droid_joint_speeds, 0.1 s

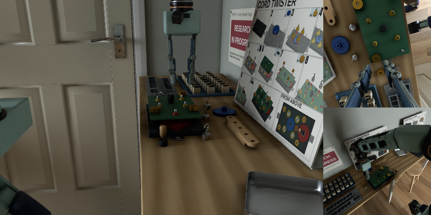R joints -27 29 -6 89 4 62 110, 520 208 92, 0 1 -100, -100 0 0, 34. Torso joints 283. Base. Camera 401 -610 261, 7 95 -30, 100 -8 -2

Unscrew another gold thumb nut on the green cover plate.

[-0.11, -0.05, -0.31, 0.14, 0.17, -0.08, 1.14, 0.75, 0.000, 0.000, 0.000, 0.00]
